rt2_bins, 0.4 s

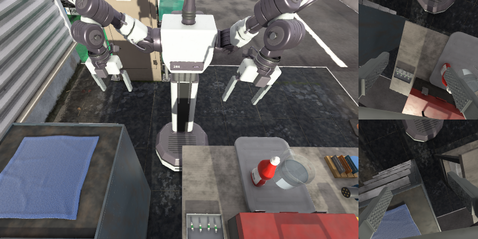R 387 -299 1258, -6 10 -99, 11 99 10, 104. L 496 172 1314, 2 -21 -98, -7 98 -21, 104. Camera 932 -44 1753, -61 1 -79, -1 100 1

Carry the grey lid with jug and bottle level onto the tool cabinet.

0 84 100 104 159 144 115 0 129 136 110 74 125 148 0
